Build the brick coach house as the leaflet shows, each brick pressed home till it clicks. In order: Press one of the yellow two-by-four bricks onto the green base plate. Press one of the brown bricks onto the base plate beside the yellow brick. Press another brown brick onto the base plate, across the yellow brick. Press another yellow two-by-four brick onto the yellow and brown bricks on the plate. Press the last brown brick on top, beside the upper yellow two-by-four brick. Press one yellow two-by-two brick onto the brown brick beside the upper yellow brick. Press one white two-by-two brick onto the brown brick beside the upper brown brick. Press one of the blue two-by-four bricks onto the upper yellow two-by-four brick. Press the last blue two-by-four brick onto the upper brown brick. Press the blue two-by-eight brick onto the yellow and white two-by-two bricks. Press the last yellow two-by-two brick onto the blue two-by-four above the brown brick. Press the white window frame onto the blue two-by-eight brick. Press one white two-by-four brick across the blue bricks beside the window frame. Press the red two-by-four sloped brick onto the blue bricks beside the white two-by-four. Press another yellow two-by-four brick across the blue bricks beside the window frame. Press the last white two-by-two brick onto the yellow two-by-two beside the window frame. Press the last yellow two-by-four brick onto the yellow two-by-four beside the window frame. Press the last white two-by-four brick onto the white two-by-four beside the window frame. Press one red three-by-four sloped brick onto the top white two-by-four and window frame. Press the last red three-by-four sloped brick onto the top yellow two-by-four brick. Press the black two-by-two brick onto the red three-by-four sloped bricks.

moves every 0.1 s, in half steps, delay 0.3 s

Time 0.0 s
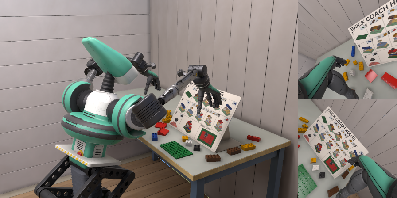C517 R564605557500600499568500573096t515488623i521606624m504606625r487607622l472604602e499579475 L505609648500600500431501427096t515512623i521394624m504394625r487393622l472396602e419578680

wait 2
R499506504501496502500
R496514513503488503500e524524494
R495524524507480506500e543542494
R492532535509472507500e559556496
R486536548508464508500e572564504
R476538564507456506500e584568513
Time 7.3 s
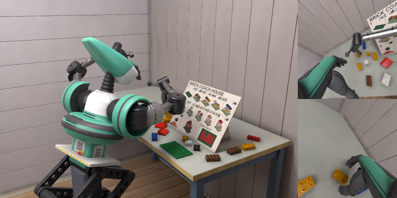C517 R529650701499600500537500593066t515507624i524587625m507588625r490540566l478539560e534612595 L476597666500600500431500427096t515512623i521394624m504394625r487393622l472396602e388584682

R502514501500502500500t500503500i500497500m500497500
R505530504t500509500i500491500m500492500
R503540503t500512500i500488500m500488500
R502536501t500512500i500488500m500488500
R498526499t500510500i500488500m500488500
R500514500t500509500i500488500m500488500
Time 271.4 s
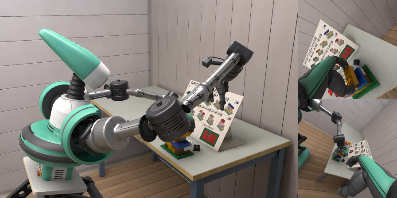C517 R559578494499600501475498597077t515501624i524593625m506592625r490540566l478539559e511567424 L539637557487595528411501454058t515489625i523417625m507416625r490457556l478458551e462593592

L499522504
L499512502
L498504501
L498504499
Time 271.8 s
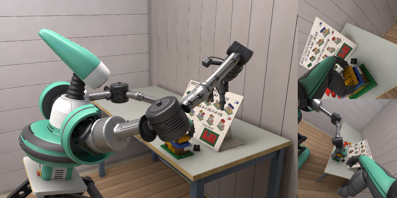C517 R559578494499600501475498597077t515501624i524593625m506592625r490540566l478539559e511567424 L539643557487595528411501454058t515489624i524416625m507416625r490457556l478458551e462596593

Lt501469494i499516498
L500504500
hold
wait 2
L500502500t503470494i499515498
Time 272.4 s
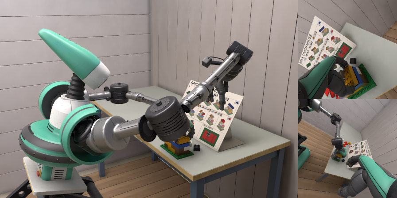C517 R558578493499600501475498597077t515501624i524593625m506592625r490540566l478539559e511567424 L539644557487595528411501454058t514489624i524417625m507416625r490457556l478458551e462597593

L500498500
L498496499500500500500
L498496499500498500500
L498498501501496498500
hold
L498502499
L500504500
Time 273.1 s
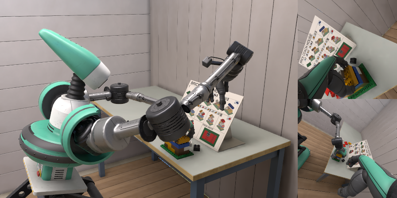C517 R559578494499600501475498597077t515501624i524593625m506592625r490540566l478539559e511567424 L539644557486595528412501453058t514489624i524417625m507416625r490457556l478458551e462597593

L500508500e501496498
L500510500
L500514500
L500518500499500502500
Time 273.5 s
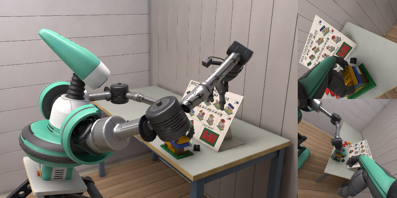C517 R559578494499600501475498597077t515501624i524593625m506592625r490540566l478539559e511567424 L539644557487595528412502452058t514489624i524417625m507416625r490457556l478458551e462597593

L499522502
L498524501
L498524501t506469495i499514499
hold
